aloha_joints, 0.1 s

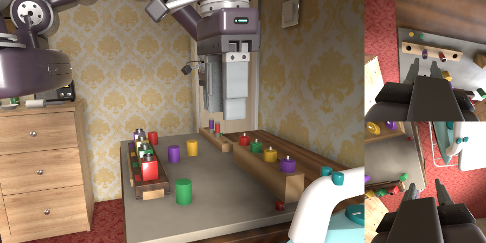R joints 21 24 21 104 0 30 -21, 408 -323 229, 0 0 -100, 0 -100 0, 50. L joints 0 57 17 61 1 45 -1, 574 186 139, 0 -1 -100, -1 -100 1, 32. Torso joints 812. Base. Camera 262 -658 291, 23 95 -22, 97 -25 -4
[-0.002, 0.998, 0.291, 1.071, 0.012, 0.778, -0.016, 0.34, 0.371, 0.414, 0.370, 1.821, 0.004, 0.531, -0.371, 0.54, 0.812, 0.000, 0.000, 0.000]

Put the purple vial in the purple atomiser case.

[0.000, 1.034, 0.291, 1.046, 0.007, 0.759, -0.014, 0.34, 0.371, 0.413, 0.370, 1.821, 0.004, 0.532, -0.371, 0.54, 0.812, 0.000, 0.000, 0.000]
